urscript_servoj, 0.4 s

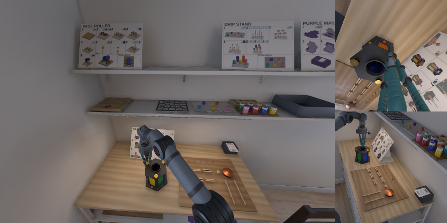R joints -12 -28 66 46 -23 80 -152, 602 358 163, 0 0 -100, 18 98 0, 24. Torso joints 852. Base. Camera 31 174 915, 88 5 -47, 5 -100 0
servoj([-0.2051, -0.4923, 1.1527, 0.8044, -0.3951, 1.3983, -2.6605])
rq_move(208)
set_torso([0.852])
set_base([0.000, 0.000, 0.0000])

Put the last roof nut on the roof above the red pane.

servoj([-0.2029, -0.4942, 1.1701, 0.8040, -0.3883, 1.3776, -2.6532])
rq_move(227)
